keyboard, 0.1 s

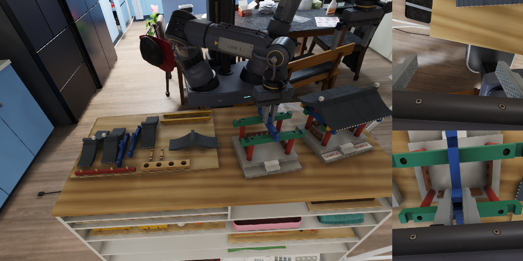R 203 487 561, 0 100 -3, -99 0 -14, 12. L 538 363 809, 0 100 0, -99 0 -14, 110. Base. Camera 650, -5 68 73, 100 8 0

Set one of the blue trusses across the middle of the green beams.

R> f2 x11
